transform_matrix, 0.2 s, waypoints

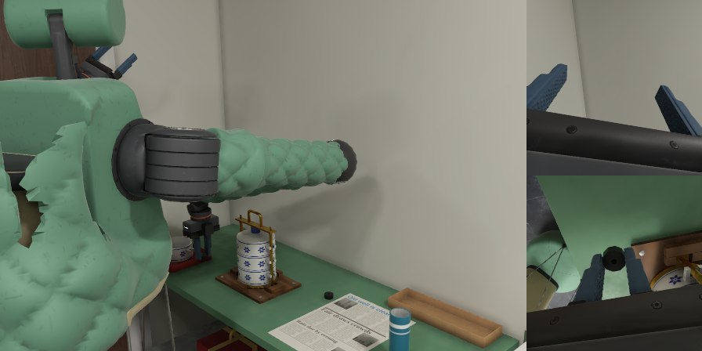R 673 133 91, 0 0 -100, 93 -37 0, 26. L 655 376 732, 71 -36 60, -20 -93 -32, 110. Camera -752 -838 819, 85 45 -27, 45 -89 -3
right matrix: 0.373 0.928 0.004 0.673 0.928 -0.373 0.002 0.133 0.004 0.002 -1.000 0.091; gripper: 0.026
left matrix: -0.673 -0.200 0.712 0.655 -0.108 -0.926 -0.363 0.376 0.731 -0.321 0.602 0.732; gripper: 0.110

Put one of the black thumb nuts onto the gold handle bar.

right matrix: 0.081 0.997 0.001 0.682 0.997 -0.081 -0.001 0.116 -0.001 0.001 -1.000 0.141; gripper: 0.000
left matrix: -0.673 -0.201 0.712 0.655 -0.107 -0.926 -0.363 0.376 0.732 -0.320 0.602 0.731
